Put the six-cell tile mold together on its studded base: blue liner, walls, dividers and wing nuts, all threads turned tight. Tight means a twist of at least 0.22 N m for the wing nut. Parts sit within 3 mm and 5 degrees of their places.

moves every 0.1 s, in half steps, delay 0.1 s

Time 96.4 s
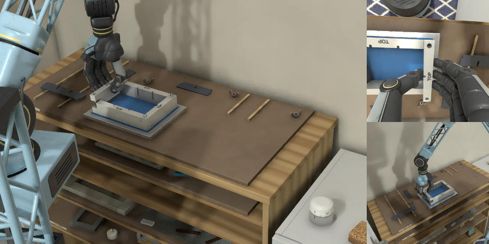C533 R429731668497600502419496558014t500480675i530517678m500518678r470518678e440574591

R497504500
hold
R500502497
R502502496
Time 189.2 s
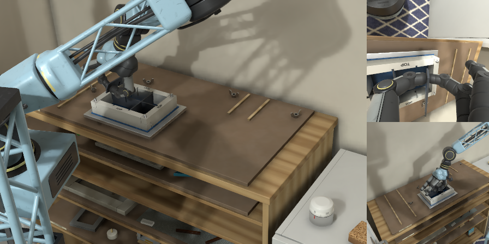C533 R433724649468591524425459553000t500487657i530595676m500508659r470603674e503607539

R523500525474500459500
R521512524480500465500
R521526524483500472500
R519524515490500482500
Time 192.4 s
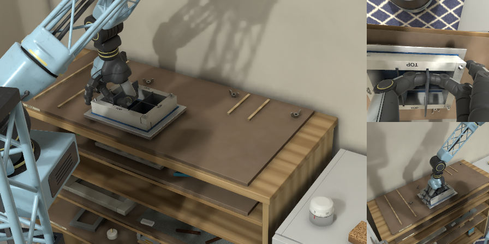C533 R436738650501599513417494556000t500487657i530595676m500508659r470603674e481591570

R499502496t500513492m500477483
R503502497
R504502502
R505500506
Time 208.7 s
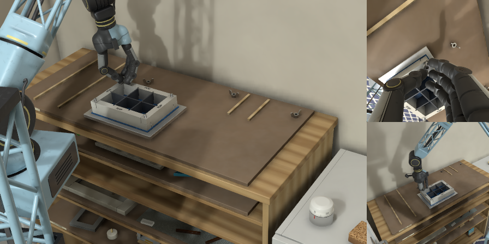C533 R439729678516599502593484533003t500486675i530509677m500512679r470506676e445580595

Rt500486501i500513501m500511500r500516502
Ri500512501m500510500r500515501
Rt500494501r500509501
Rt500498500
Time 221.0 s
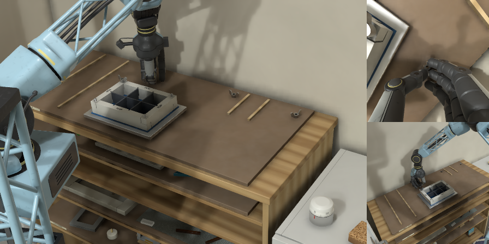C533 R461742700501599514505486599000t500489675i530508677m500511678r470503676e476613594

R500400500r500499500e496452471
R495404494500502500500e492448470
R486418481
R472444456499504501500
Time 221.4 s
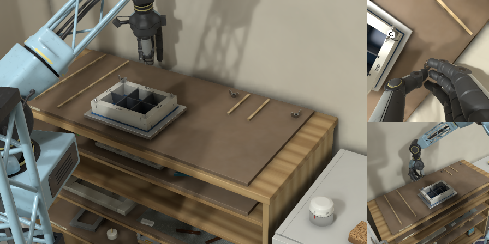C533 R460723699501599514506486599000t500489675i530508677m500511678r470502676e476603588

R456470429500506500500
R443492409500508500500e485434452
R437498401500508500500e482436452
R438500403499508501500
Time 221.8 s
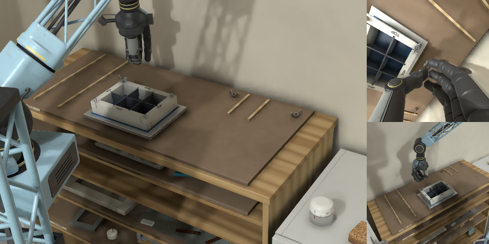C533 R450717684502599515510485598000t500489675i530508677m500511678r470502676e472589579

R438500403499508501500
R438500403499508501500e463440461
R439500404500508500500e463444464
R447512416499506501500
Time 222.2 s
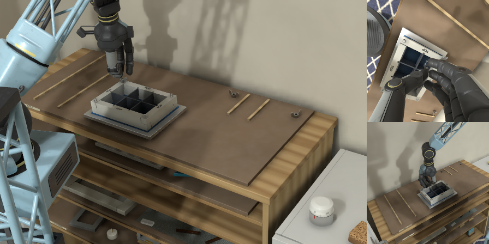C533 R437717663503599515516485598000t500489675i530508677m500511678r470501676e465575570

R458532438499504501500
R475536463
R490520485
R498504494
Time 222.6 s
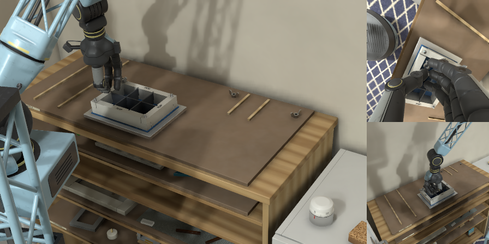C533 R430722652503599515518484597000t500489675i530508677m500511678r470501676e458569569

hold
hold
R488506505
R476514506500500497500m500492497
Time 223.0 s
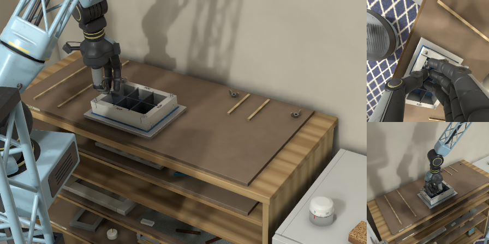C533 R429722651503599515518485597000t500489675i530508677m500511678r470501676e458569569

R470518508
R471516507500500497500
R483514502
R493514501
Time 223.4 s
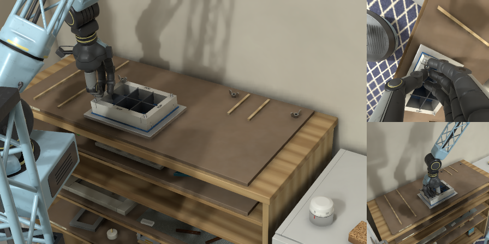C533 R424726653505599515518485597000t500489675i530508677m500511678r470501676e454570575

R497516500e502510511
R500514500e504510510
R500510500e502506506
Re500502503
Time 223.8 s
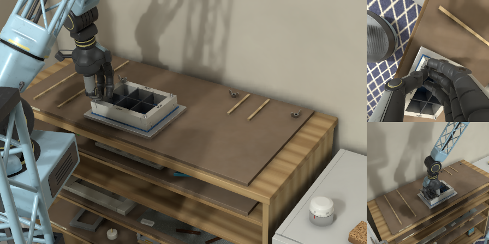C533 R423729653505599515518485597000t500489675i530508677m500511678r470501676e454571577

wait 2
Rt500503499i500499500m500496498
Rt500499500i500500501m500499500
Ri500501500m500501500r500501500
Rt500499500
Rt500499500i500502500m500501500r500502500
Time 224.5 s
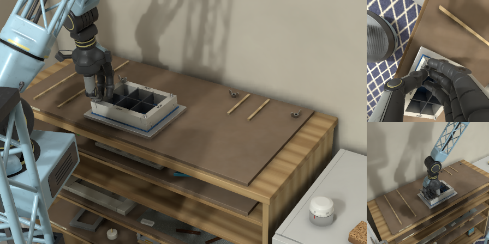C533 R423729653505599515518485597001t500488675i530508677m500512678r470502676e454571577

R500500500t500499500i500502500m500501500r500502500
Rt500495500i500506500m500505500r500506500
Rt500489500i500512500m500508499r500514501
Rt500487501i500513501m500510500r500518502
Rt500488501i500511501m500510500r500517502
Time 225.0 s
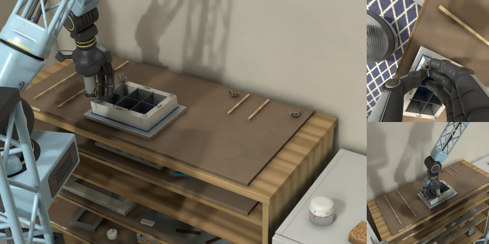C533 R423729653505599515518485597010t500483675i530514677m500516678r470508676e454571578

Rt500493500m500506500
Rm500503500
Rt500499500
Ri500501500r500501500
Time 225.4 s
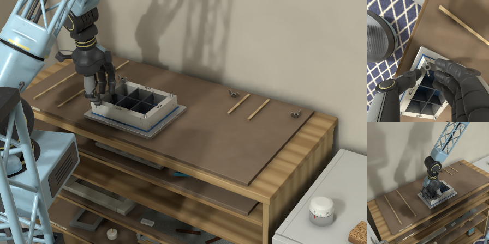C533 R423729653505599515518485597029t500472676i530525678m500525678r470525678e454571578

R488496505
R469488514
R458486521503500500500e485498513
R463492527e489506518
R479498534501500501500
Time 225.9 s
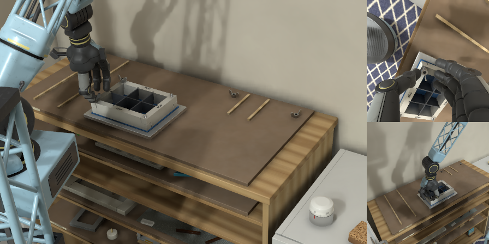C533 R418727655505599516518484597030t500472676i530525678m500525678r470525678e451571579

R495500542
R510500542501500501500
R525500534503500503500
R537500521t500503499
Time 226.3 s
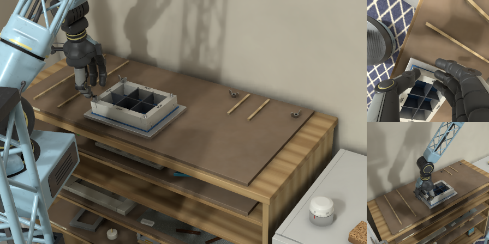C533 R416727663504599516518484597032t500470676i530525678m500525678r470525678e452575583

R544498504
R540500488e524500479
R534500472t500501500
R521502460
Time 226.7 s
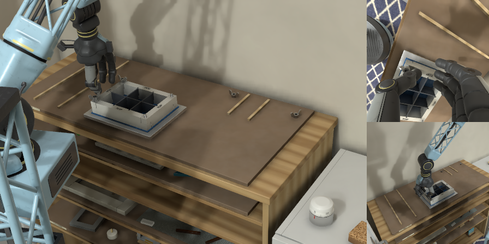C533 R423727665503599517519483597028t500474675i530525678m500525678r470525678e457576581

R504502454
R485500459t500497501
R472500469t500496501
R461502483e480490507
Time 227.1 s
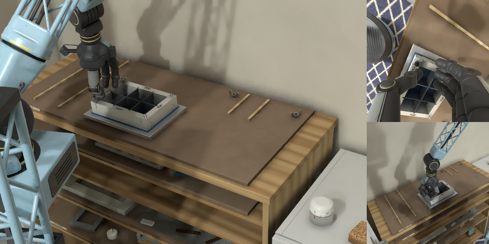C533 R425727657503598517519483597026t500476675i530525678m500525678r470525678e456572576

R456502499t500495501e482500516
R461500516t500496501
R468500531
R485500540
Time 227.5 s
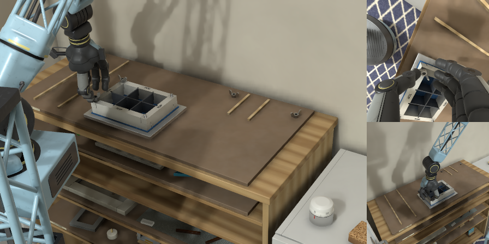C533 R417727656503598517518483597031t500471676i530525678m500525678r470525678e452571579

R502500544
R520500538t500503500
R532500527
R540500512t500504499e527512492
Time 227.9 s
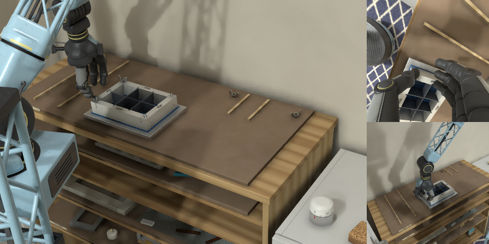C533 R416727664503599517519483597034t500468677i530525678m500525678r470525678e452575583

R544500496t500504499e527506482
R538500480t500504499e519496476
R528500465e509486474
R510500457e499482477
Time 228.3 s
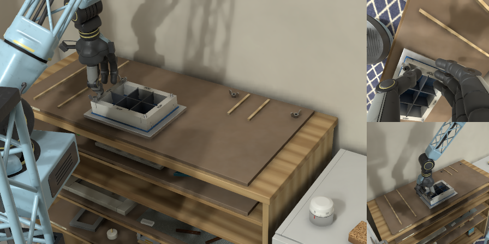C533 R424727664503599517519483597028t500474676i530525678m500525678r470525678e457576580

R494502457t500498500e490480482
R477502465t500496501e481482493
R465500475t500495501e476484503
R458500492e475492514
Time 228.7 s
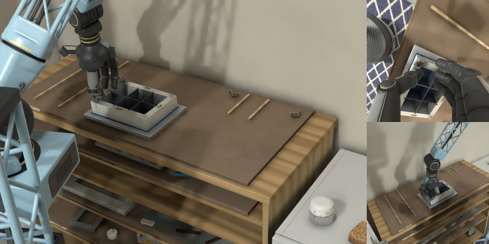C533 R424727656503598517519483597026t500476675i530525678m500525678r470525678e456572576

R457500509t500495501e479502521
R464500526e487510525
R476500537e494516527
R495500542e504520523
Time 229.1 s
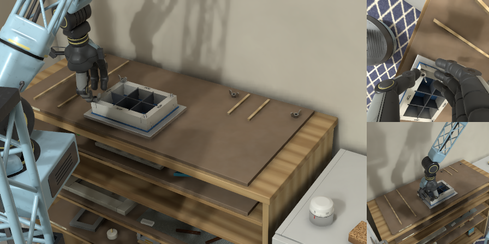C533 R416727657503599517518483597032t500470676i530525678m500525678r470525678e451572580

R512500543t500502500e513522515
R526500533t500503500e519520507
R538500519t500504499e523514496
R542500503t500505499e522506486
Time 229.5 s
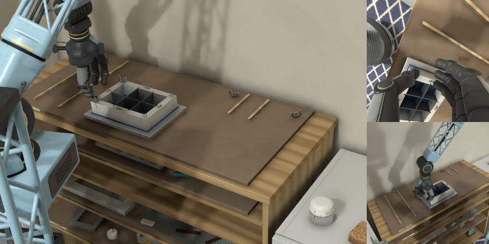C533 R417727665503599517519483597034t500468677i530525678m500525678r470525678e454576583

R541502486e518498478
R533500471t500503500e513490475
R520500459e504482475
R501502456t500499500e493480480
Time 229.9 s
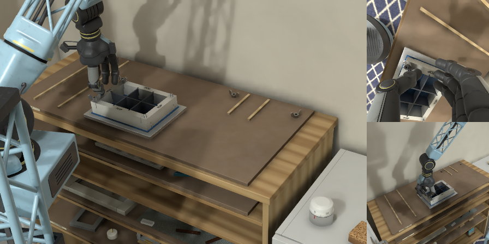C533 R425727663503599517519483597027t500475675i530525678m500525678r470525678e458576579

R484502461e484480488
R469500471t500496501e477484499
R459500483t500495501e475488508
R456500502t500494501e476496518
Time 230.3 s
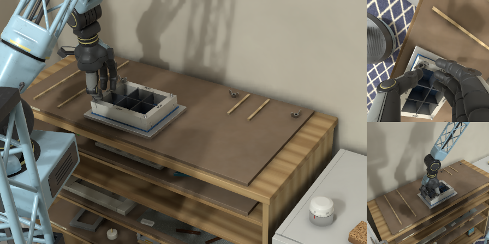C533 R423728655503598517519483597026t500476675i530525678m500525678r470525678e455572576

R461500519t500495501e482506524
R473500532e491514526
R486500542e503520524
R504500544t500501500e510522518
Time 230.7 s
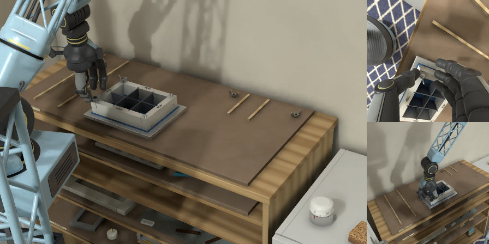C533 R415728658503599517518483597033t500469676i530525678m500525678r470525678e451572581

R520500538t500503499e518520511
R534500526t500504499e521514500
R543500510t500505499e523508490
R542502493t500505499e521502481
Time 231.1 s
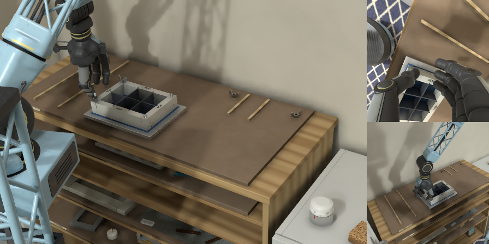C533 R418728666503599517519483597033t500469676i530525678m500525678r470525678e454576583

R538500477e516492475
R525500465e506486473
R508500455e497480476
R491502457t500498501e488480484
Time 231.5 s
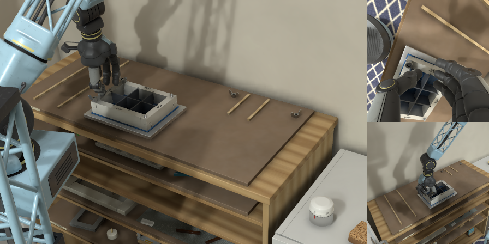C533 R426728662503599517519483597027t500475675i530525678m500525678r470525678e458575579

R474500464t500497501e481480493
R465502478t500496501
R458500495t500495501
R464500502t500495501
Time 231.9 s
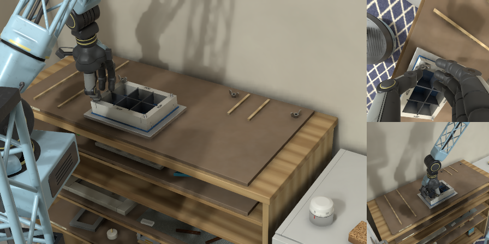C533 R422728655503598517519482597027t500475675i530525678m500525678r470525678e454571577

R480500504
R494500502
hold
hold
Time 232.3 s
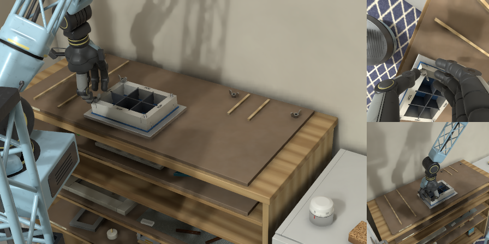C533 R417728655503599517518483597032t500470676i530525678m500525678r470525678e451571579

Rt500501500
R503496500i500499500m500499500r500498500
R517480498500498500500i500496500m500496500r500496500
R539464495500494500500t500504499i500499500m500499500r500499500
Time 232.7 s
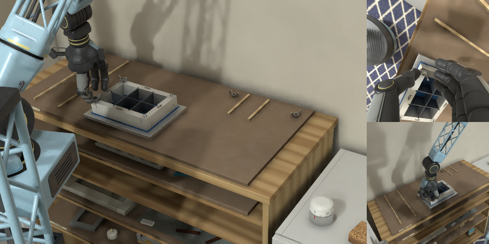C533 R417727655503599517518483597032t500470676i530525678m500525678r470524678e452571579

R577474491500488497500t500508498i500498499m500497499r500498499e549500446
R610494488500484497500t500511497i500496499m500496499r500496499e569516445
R624506486499482499500t500502500i500498500m500498500r500498500e576526444
R626506485499482499500i500501501m500501501r500501501e574528442
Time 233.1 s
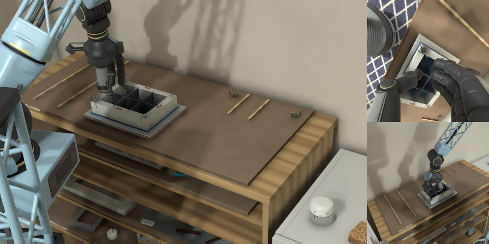C533 R435723653503598517509483598020t500478674i530521677m500521677r470521677e460571569

R624506486500482497500t500501500i500500501m500499500r500499500e572530442
R626506485500482497500t500499501m500500501r500500501e567534443
R626506485500482497500t500501500m500499500r500499500e564536443
R624506486500482497500t500504499i500497499m500497499r500497499e560540444
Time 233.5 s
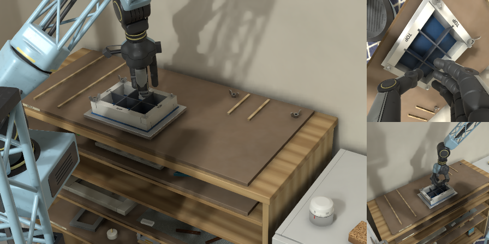C533 R462724650502598517495483598021t500477675i530521678m500521678r470521678e476577556

R624506486500482497500t500500501i500499500m500501500r500500499e557544447
R624506486499482496500m500501500r500501500e554546447
R624506486500482497500t500498501i500501501e551548449
R624506486500482497500i500501500e547548453
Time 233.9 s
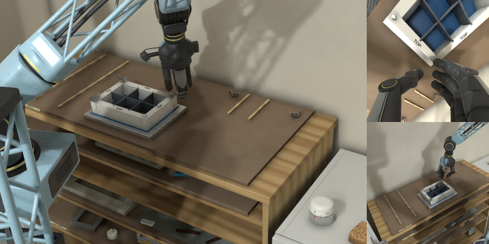C533 R488725647502599517482484597020t500477676i530520678m500521678r470520678e489587544

R624506486500482497500e545550457
R623506488500482494500e541552461
R624506486500482494500e539556466
R624506486500482497500
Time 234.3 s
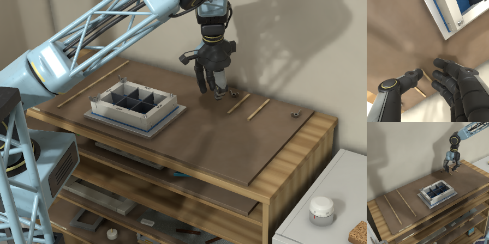C533 R514727644501598517468484594021t500477676i530521678m500521678r470521678e499598535

R624506486500482497500
R623506488502482496500e529558482
R623504488502482496500e528562486
R624506486500482494500e526562496
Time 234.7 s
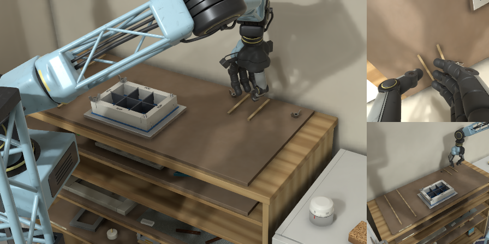C533 R541728641500598518456484588021t500477676i530521678m500521678r470521678e506611529

R623506488500482494500e522562504
R617508490502482496500e519562513
R597524489500486497500e516562518
R571538493500490497500
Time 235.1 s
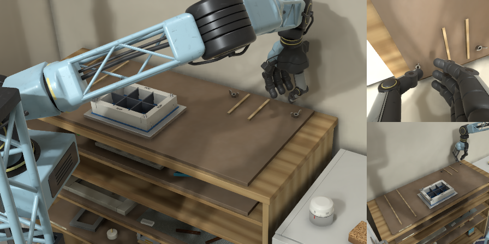C533 R566730638499598518444485582021t500477676i530521678m500521678r470521678e511625530

R536530498
R511510501
hold
R497500500500500497500
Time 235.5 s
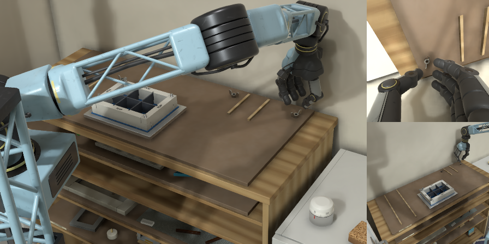C533 R573734637500598518442485580021t500477676i530521678m500521678r470521678e513633532

hold
hold
hold
hold
R500508503502508496500t500502499
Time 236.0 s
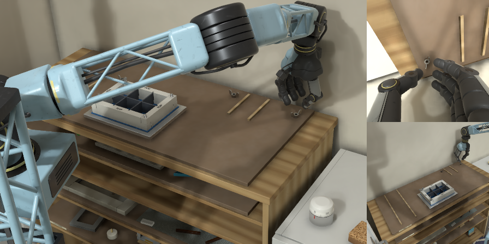C533 R573735637501598518441486580021t500477676i530521678m500521678r470521678e513632532

R500518503503516492500t500504499i500498500m500499500r500499500
R499524501505520490500t500501500i500500501m500501500r500501500
R500524500506520489500t500503500i500499500m500499500r500499500
R501522501506518492500t500499500
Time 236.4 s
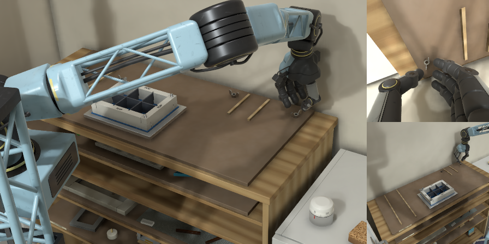C533 R573738638507598519449487585019t500479675i530520678m500521678r470521678e513630532

R500524500503512495500t500499500
R500524500e503510500
R500522500
R500514500
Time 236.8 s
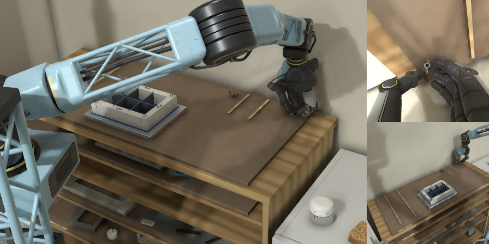C533 R574743638513597521456487589019t500478676i530520678m500520678r470520678e512629531

hold
Rt500502500i500497500m500497500r500497500
Rt500503500i500496500m500496500r500496500
Rm500496500r500496500
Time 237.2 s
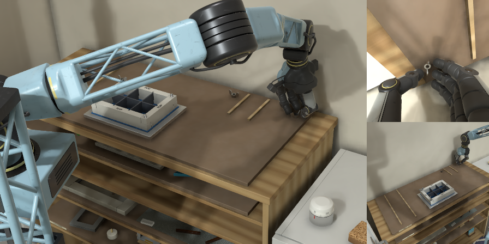C533 R574744638513597521456486589016t500479675i530520678m500519678r470519678e513630531

Rt500503500m500496500r500496500
Rt500503500i500496500m500496500r500496500
Rt500503501i500496501m500496501r500496501
Rt500503501m500496500r500496500
